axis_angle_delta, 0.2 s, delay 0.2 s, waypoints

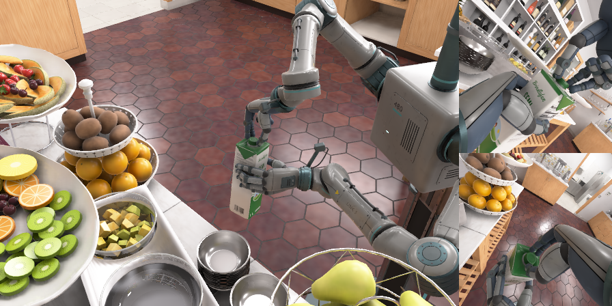R 515 -82 200, 13 5 -99, 28 -96 -1, 26, tips 15 26 122, 24 66 123, 6 66 123, -9 32 78, -18 32 70. L 528 -76 120, 53 -84 -8, -84 -51 -16, 61, tips 14 -10 123, 20 -88 123, 3 -85 123, -14 -84 120, -28 -92 103. Camera 824 726 833, -22 -75 -62, -96 29 0

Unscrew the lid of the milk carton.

right position: 0.0 0.0 0.0; rotation: -0.12 -0.05 0.99 35.0; gripper: 0.0; thumb: 0.4 4.0 -1.8; index: -0.3 -2.1 -0.7; middle: -0.1 -1.8 -0.8; ring: 0.0 -0.1 -0.4; little: 0.2 -0.1 -0.4
left position: -0.1 0.0 0.2; rotation: 0.11 0.07 -0.99 12.8; gripper: 4.6; thumb: 0.5 -3.7 -1.0; index: 0.0 0.9 0.1; middle: 0.1 1.1 -0.2; ring: 0.0 0.5 0.0; little: 0.0 0.0 0.0
